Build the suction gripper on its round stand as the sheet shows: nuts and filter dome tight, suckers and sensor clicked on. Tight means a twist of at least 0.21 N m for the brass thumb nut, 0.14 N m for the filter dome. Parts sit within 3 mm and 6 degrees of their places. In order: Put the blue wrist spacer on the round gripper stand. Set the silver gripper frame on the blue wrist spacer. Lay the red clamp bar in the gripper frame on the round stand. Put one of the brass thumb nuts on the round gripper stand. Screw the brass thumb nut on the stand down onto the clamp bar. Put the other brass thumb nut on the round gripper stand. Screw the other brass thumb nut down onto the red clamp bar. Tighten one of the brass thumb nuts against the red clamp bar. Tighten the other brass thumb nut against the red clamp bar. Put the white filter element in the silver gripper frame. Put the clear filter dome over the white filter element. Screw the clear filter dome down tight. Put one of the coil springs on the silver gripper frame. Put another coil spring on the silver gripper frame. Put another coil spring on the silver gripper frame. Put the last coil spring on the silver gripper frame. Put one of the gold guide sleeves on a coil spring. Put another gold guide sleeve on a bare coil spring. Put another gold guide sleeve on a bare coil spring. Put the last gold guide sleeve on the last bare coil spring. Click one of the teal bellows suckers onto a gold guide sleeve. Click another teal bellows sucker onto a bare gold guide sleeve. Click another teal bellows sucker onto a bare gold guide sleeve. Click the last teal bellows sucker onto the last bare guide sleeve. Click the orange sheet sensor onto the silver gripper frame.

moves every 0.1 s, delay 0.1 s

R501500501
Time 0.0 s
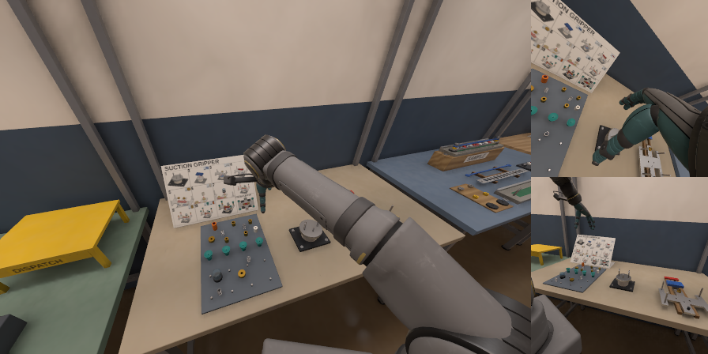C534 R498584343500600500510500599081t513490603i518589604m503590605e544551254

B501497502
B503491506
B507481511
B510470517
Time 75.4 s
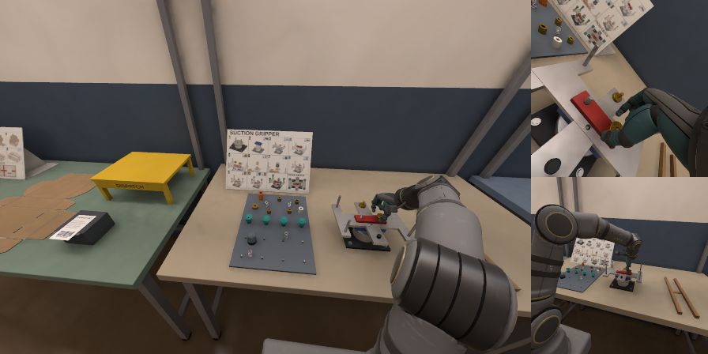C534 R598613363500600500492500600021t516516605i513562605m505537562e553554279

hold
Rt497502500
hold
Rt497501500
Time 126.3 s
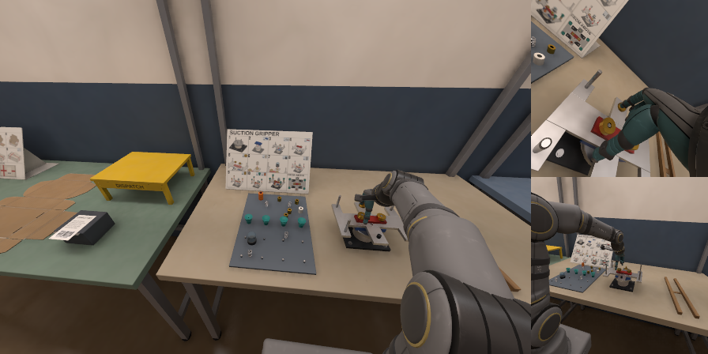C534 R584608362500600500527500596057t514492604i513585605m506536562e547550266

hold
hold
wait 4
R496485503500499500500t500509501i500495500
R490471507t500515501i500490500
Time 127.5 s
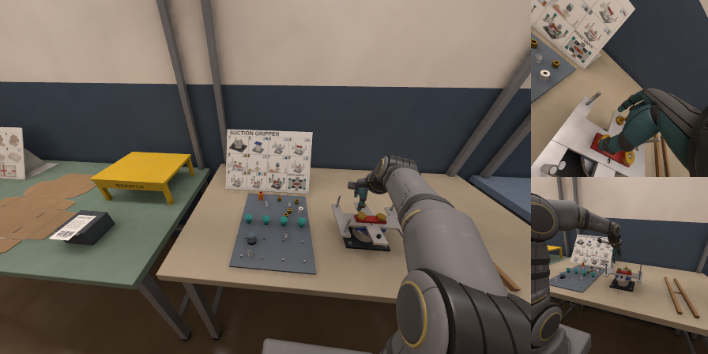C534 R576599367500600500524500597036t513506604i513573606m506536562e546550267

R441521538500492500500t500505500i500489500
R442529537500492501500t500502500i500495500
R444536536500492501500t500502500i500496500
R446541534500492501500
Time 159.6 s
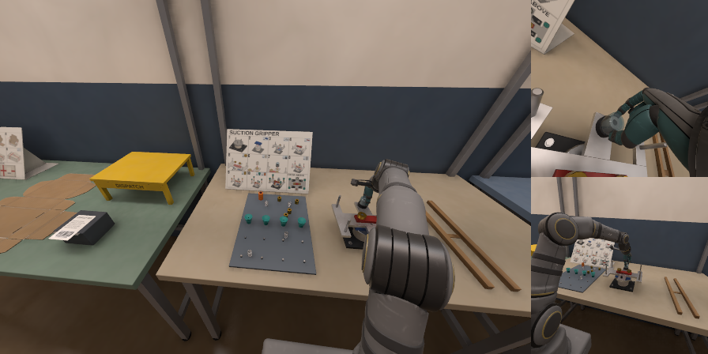C534 R594611380500600500545500589012t506521604i515555605m506538553e547557287

R499499500500509500500
R499499500500508500500t516531486
R500500500500499500500
hold
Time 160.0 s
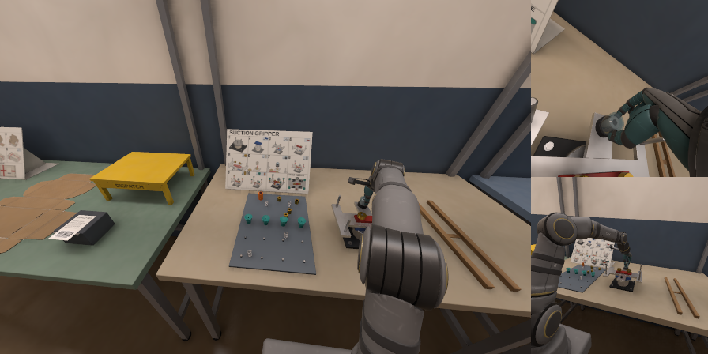C534 R594611380500600500552500585013t506521604i513555605m506538553e545557287

Rt517532486
hold
hold
R497499501t513527491i504477491
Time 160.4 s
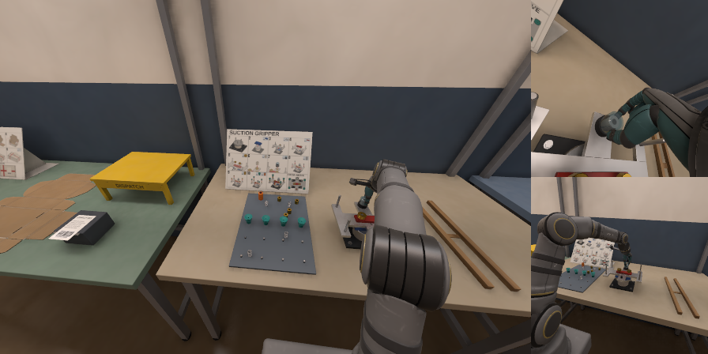C534 R594611379500600501549499587013t509521604i513555605m506538553e546557287

R496499502t504511498i501491498
Rt499500500i501500500
R496498502t499499500i501501500
R498491501t501499500i501501500
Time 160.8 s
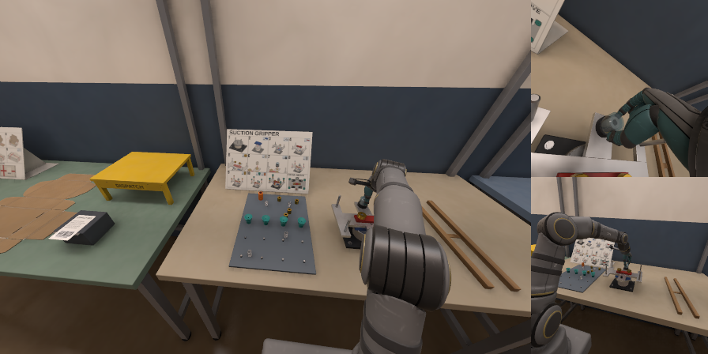C534 R593611380500600500549499587015t508519604i513556605m506538553e546557287

R498481501t502498500i501501500
R500475500t502495500i500504500m500500501
R500474500t504495500i500507500m500499505
R501481500t504496500i499507500
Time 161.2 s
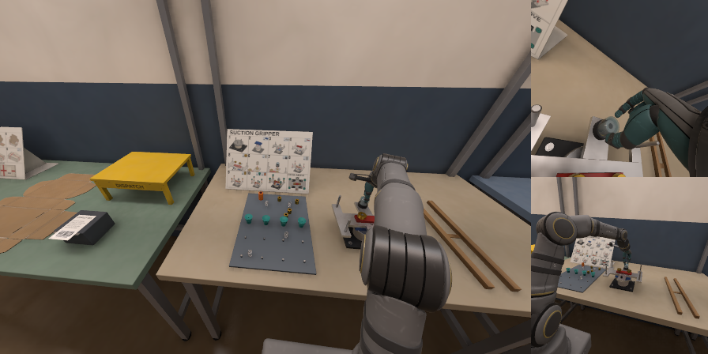C534 R593607380500600500549500587019t508516604i514559605m506538553e546557286

Rt503499500i499503500m500500505
Rt502501500m499500505
Ri500499500m499500505
hold
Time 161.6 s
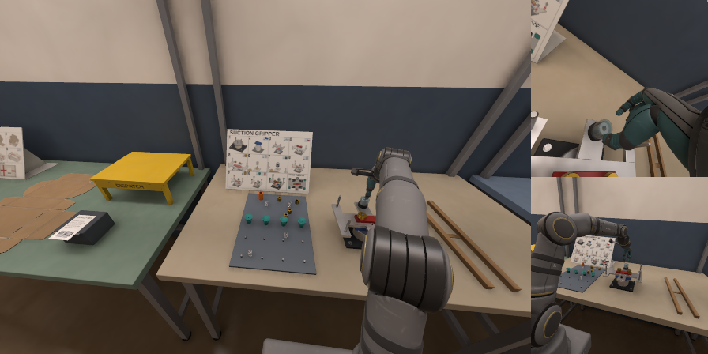C534 R593602380500600500549500587025t512514604i512564605m505537560e546556286

Rm500500502
hold
Rt500498501i500504501m500500504
Rt500490501i502512501m499504518
Rt500482500i504517500m499522536
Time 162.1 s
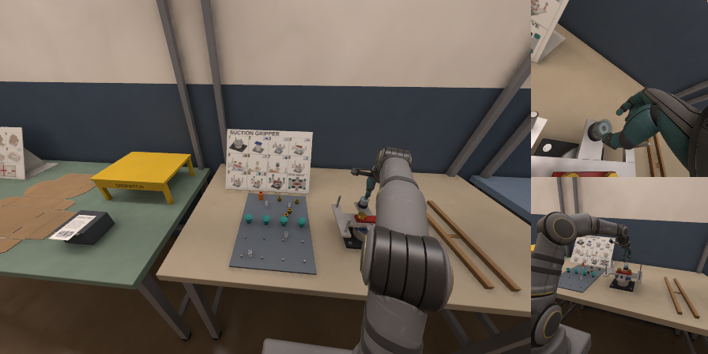C534 R593602380500600500549500587026t512513605i513566606m505536564e546557286

Rt500479499i505517499m499544539
Rt500483498i504513498m501545526
Ri504509498m501535509
Rm501518500
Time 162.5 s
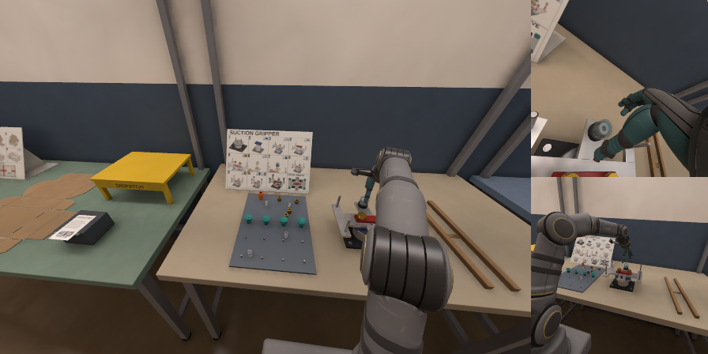C534 R593602380500600500549500587072t512493604i517584605m504571605e546557286

hold
R499498500t500502501i501494501m500497500
R491488503500499500500t500508501i500488501m500489500
R480478506500497500500t500511501i500485501m500488500
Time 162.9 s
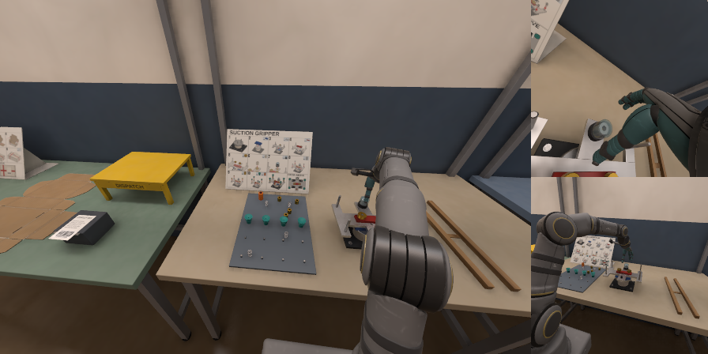C534 R593602380500600500549500587081t512490603i520586605m505586605e546557286

R462478512500491500500t500512501i500488500m500489500
R446485517500485500500i500488500m500488500
R435498521500480500500t501506499i500488500m500488500
R431508522500478500500t500503498i500488500m500488500
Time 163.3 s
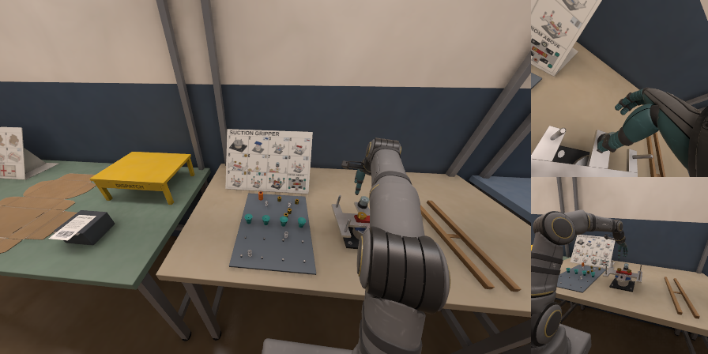C534 R584596383500600500543499590057t512503606i520571605m505574606e544556286

R430517522500477500500t500507499i500495500m500489500
R430522522500477501500t500511500i500495500m500495500
R432526521500477501500t500512500i500497500m500495500
R433530521500477501500t500508500i500499500m500499500
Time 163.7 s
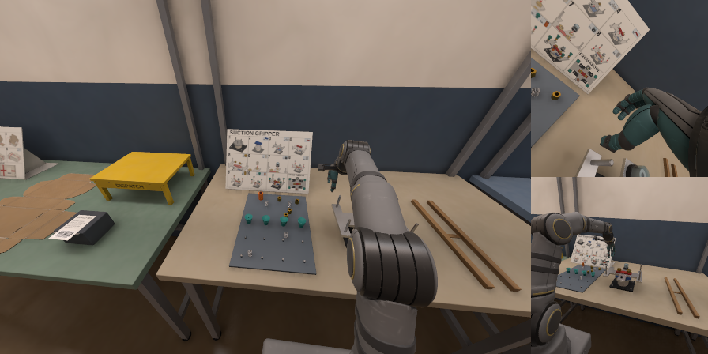C534 R563600389501600500520500598039t513509604i520561605m505560606e542557287

R435534520499476500500t500501500i500497500m500497500
R437538519500477500500t500501500i500499500m500499500
R441543518500480501500
R447546516500484501500t500504499i500499499m500499499
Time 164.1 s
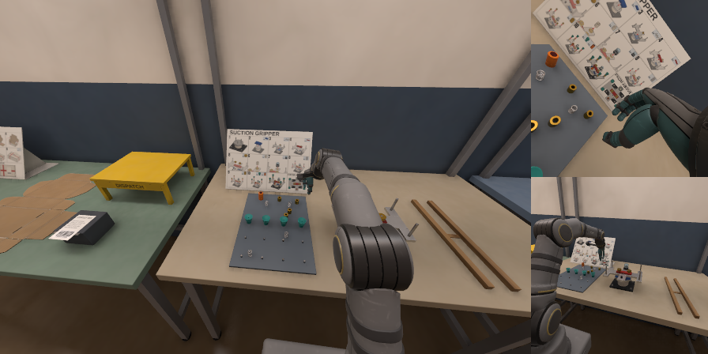C534 R540611396501600500493500600030t513516605i520558605m505558606e539559292

R460545512t500503500i500500499m501500500
R474540508i500499500m500499500
R487528503t500502500
hold
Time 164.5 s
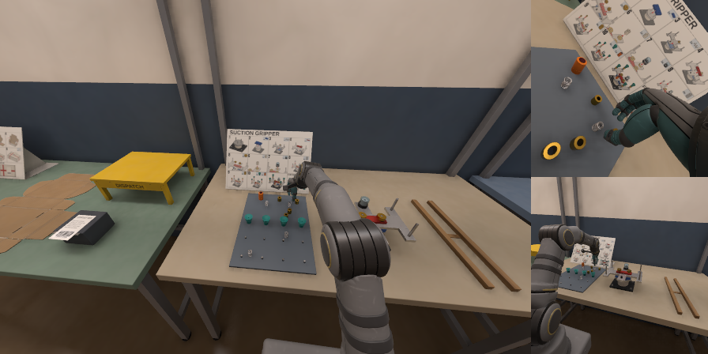C534 R527625400500600499482501598026t513519604i520558605m505557605e536564297

R500506500i500501500m500501500
Ri500501500
hold
hold
hold
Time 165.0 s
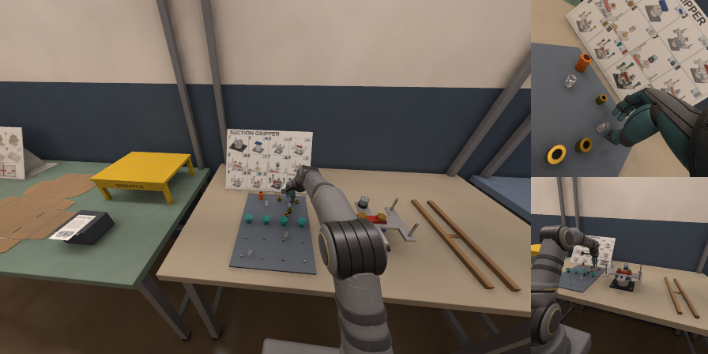C534 R526627400500600500482500598025t513520604i520558605m505558605e536564298

hold
hold
R501499500
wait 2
R500506499
R500512498501499500500t500502500i500498500m500497500
R500517498t500504500i500495500m500495500
R500518499m500495500
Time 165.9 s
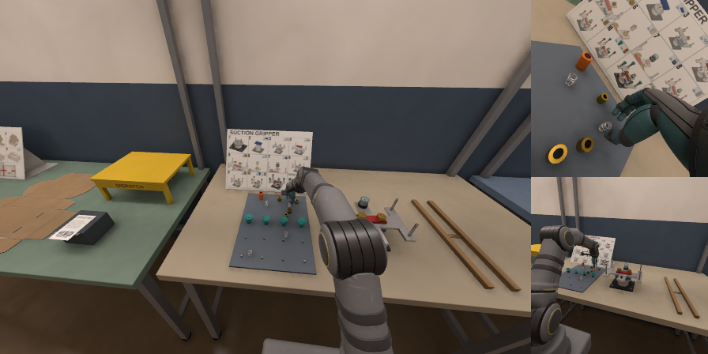C534 R526629399500600500481500598024t513521604i520557605m505557605e536565298

R500513499t500504500i500495500m500495500
Rt500503500i500495500m500495500
Rt500503500i500495500m500495500
Rt500503500i500495500m500494500
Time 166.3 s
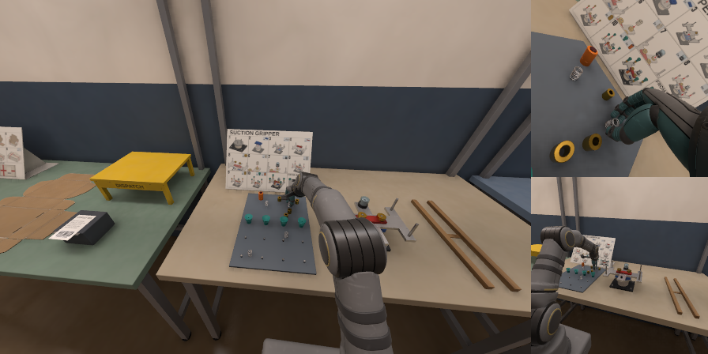C534 R526633399500600500481500598013t513525604i520551605m505551606e536565299

Rt500504500i500495500m500494500
Rt499500500i500495500m500494500
Rt500502499i499498499m500499499
Rt500508497i499497498m500498497
